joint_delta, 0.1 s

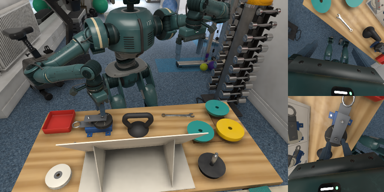R joints 37 69 -31 125 -100 105 128, 355 -321 116, 1 1 -100, -99 -14 -1, 34. L joints 110 31 -81 101 -68 106 -106, 404 103 311, 0 0 -100, 0 -100 0, 110. Torso joints 377. Base. Camera 935 -423 655, -68 38 -63, 49 87 0

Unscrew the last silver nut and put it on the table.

R500499500499501500511495 B500500500
